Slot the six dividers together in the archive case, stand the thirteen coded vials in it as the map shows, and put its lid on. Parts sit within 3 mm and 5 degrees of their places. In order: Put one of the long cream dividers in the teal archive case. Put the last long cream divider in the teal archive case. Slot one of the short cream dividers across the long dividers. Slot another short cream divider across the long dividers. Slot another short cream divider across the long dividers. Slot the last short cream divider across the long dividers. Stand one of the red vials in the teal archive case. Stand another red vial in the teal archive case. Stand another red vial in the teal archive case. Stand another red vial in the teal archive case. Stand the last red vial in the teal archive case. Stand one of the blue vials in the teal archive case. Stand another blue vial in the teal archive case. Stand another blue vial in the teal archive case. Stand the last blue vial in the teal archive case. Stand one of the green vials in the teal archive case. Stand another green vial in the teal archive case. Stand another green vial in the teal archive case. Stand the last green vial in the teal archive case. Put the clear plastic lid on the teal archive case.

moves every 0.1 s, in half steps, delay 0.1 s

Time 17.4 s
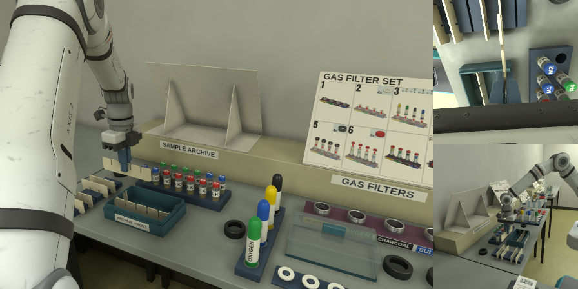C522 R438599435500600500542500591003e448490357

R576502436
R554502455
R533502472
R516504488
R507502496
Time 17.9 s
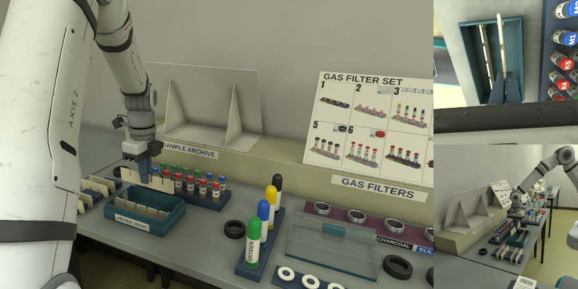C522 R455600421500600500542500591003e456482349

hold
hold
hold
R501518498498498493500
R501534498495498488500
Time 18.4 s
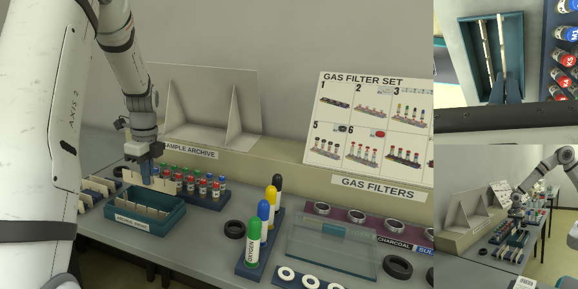C522 R456600421501600500542500591003e456482348

R500540500494500490500
R500534500
R498522501501500498500
R493514502502500501500
R495514503503500505500
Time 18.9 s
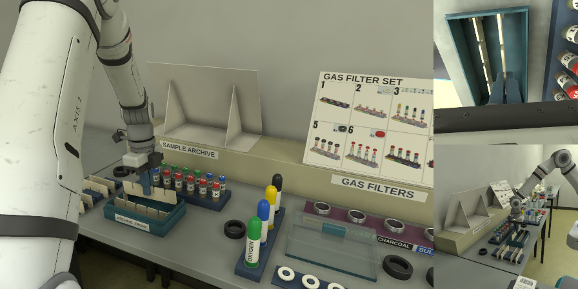C522 R456608420506600497541500591003e455486353

R500520500504500509500
R500530500504500509500
R502536499504500507500
R502536499
R502528501
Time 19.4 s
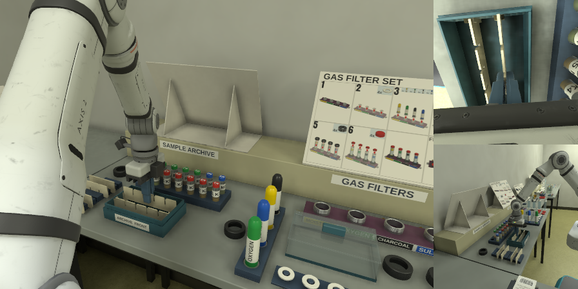C522 R456615420500600500541500591003e456488356

R500518500
R500510500500500500518
R500504500
hold
hold
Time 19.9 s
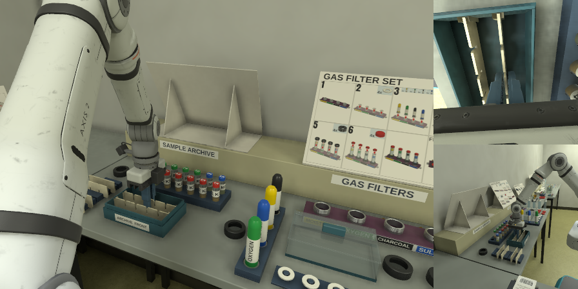C522 R456619420500600500541500591012e456490358

hold
hold
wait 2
R500482500
R498460499
R493428502
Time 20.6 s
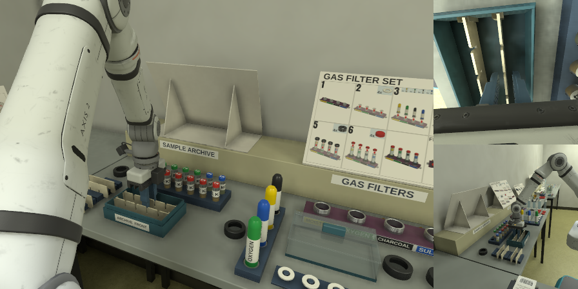C522 R456618421500600500541500591021e456490358

R479414507
R446432522
R415466537
R396492546
R392500547500502500500
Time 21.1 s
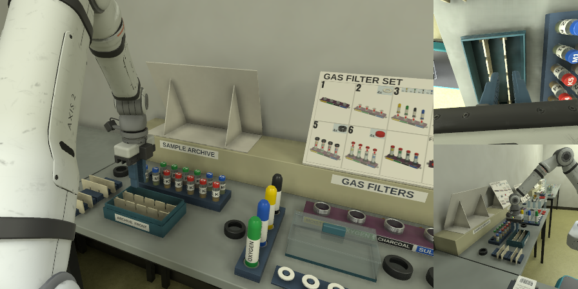C522 R448602423500600500541500591021e452485352

R390504544
R392508547
R396514544
R408518539
R434520527
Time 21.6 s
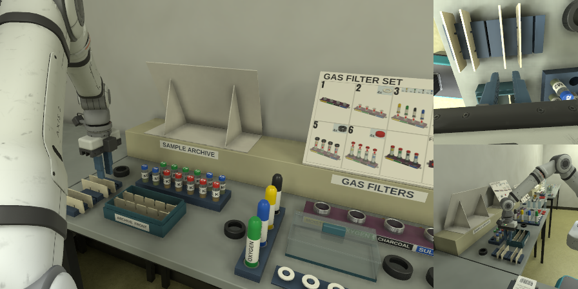C522 R418604437500600500542500591021e438495360

R462520516
R486514506
hold
R500502500
hold
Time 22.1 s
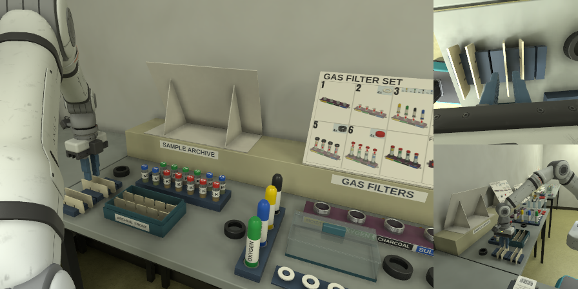C522 R409608441500600500542500591021e433501364

hold
hold
R502520501
R502542501500502500500
R502552501
R500542500500500500480
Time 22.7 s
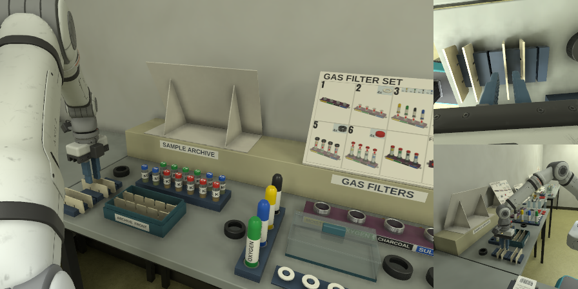C522 R409610441500600500542500591021e433503365

R500526500
R500514500
hold
hold
hold
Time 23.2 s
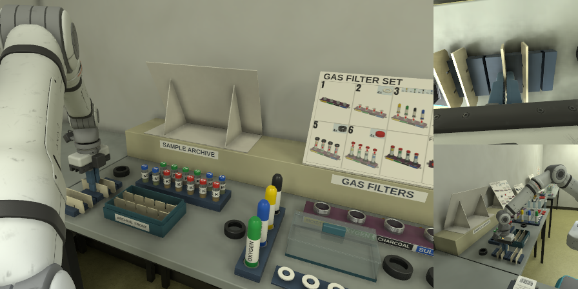C522 R409618441500600500542500591003e432506367

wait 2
R500484500
R500462500500504500500
R503432497500518500500
R510414493500536500500
R534416481500550500500
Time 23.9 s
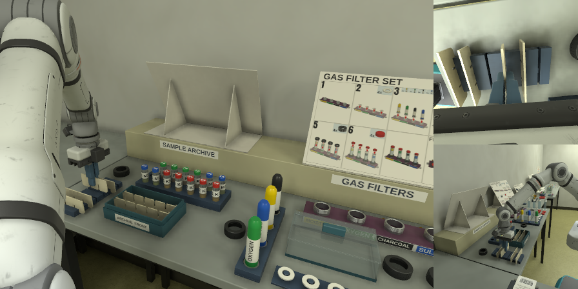C522 R409611441500600500547500588003e433503365

R560436469500560500500
R580464458498566501500
R590488452498568501500
R592502451498568499500
R592502453501568498500
